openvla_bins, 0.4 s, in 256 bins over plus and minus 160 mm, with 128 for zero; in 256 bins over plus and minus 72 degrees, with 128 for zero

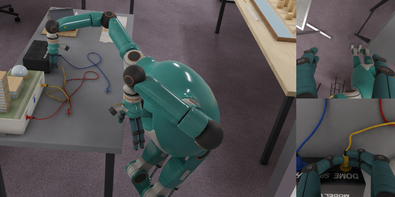R -512 -181 1967, -8 81 58, 6 59 -81, 4, tips 0 -11 128, 12 9 130, -12 11 130. L -66 119 1261, -10 81 58, -47 -55 69, 126, tips 0 75 145, 12 -74 147, -12 -74 147. Base. Camera 1951, 10 -81 -58

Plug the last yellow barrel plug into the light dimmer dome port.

123 127 128 128 126 127 0 128 128 128 128 127 127 128 127 127 128 128 128 128 128 128 255 128 128 128 128 128 128 128 128 128 128 128 128
